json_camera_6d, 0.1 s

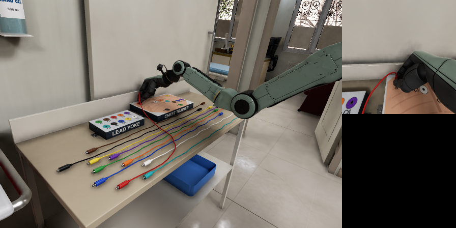R -154 -80 1056, -57 82 6, -50 -40 77, 0, tips 20 43 148, 22 68 150, 8 53 76, -14 51 68. Base. Camera 424, 9 -91 -40
{"arm": {"position": [-0.154, -0.080, 1.056], "rotation": [-0.653, -0.408, -0.638, -0.502, -0.398, 0.768], "gripper": 0.000, "thumb": [0.020, 0.043, 0.148], "index": [0.022, 0.068, 0.150], "middle": [0.008, 0.053, 0.076], "ring": [-0.014, 0.051, 0.068]}, "base": [0.000, 0.000, 0.000]}

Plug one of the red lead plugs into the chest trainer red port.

{"arm": {"position": [-0.154, -0.072, 1.059], "rotation": [-0.659, -0.404, -0.635, -0.502, -0.392, 0.771], "gripper": 0.000, "thumb": [0.025, 0.078, 0.132], "index": [0.029, 0.032, 0.131], "middle": [0.008, 0.053, 0.076], "ring": [-0.014, 0.052, 0.068]}, "base": [0.000, 0.000, 0.000]}
